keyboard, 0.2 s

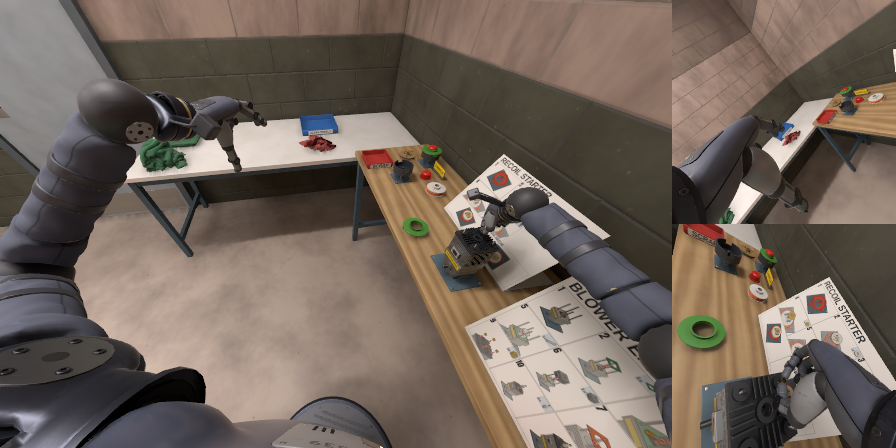R 461 523 472, 0 100 0, 50 0 87, 1, tips 18 34 107, 19 55 108, 6 45 69, -10 42 61, -22 41 56. L -189 231 460, 17 88 44, -32 47 -83, 96, tips 15 13 123, 24 -106 124, 6 -106 126, -10 -40 66, -22 -39 60. Base. Camera 1556, 0 72 69, 100 0 0

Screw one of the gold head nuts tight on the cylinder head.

R> z4 thumb 1 -2 0 index -1 4 1
